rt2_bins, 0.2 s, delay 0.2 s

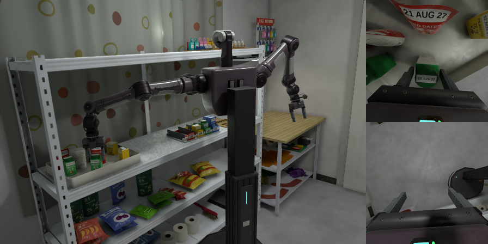R 72 -589 127, -29 -10 -95, -20 98 -4, 110. L 90 796 78, 0 0 -100, -24 -97 0, 66. Base. Camera -1393 811 633, 91 -33 -26, -35 -94 -5

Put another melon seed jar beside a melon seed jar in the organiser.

0 128 128 128 128 128 128 0 128 128 128 128 128 128 194 128 128 128
